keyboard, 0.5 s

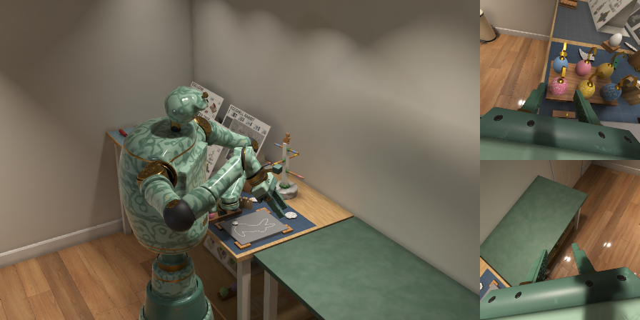R 136 900 1516, 59 80 -14, -24 1 -97, 46. L -121 1291 2175, -38 62 69, 89 4 45, 55. Base. Camera 1368, 0 43 90, 100 0 0

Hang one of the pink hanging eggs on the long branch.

L> a13 f36 w28
